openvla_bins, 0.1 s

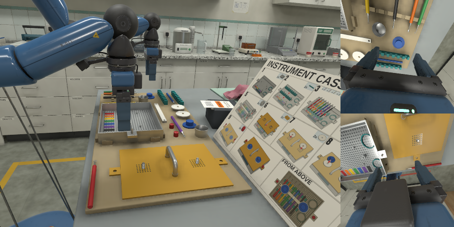R -120 9 582, -6 92 38, 23 38 -89, 94. L -90 -174 1035, -6 92 38, -23 -38 89, 94. Base. Camera 355, 6 -92 -38

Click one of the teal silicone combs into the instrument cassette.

128 128 128 128 128 128 255 128 128 128 128 128 128 255 131 127 128
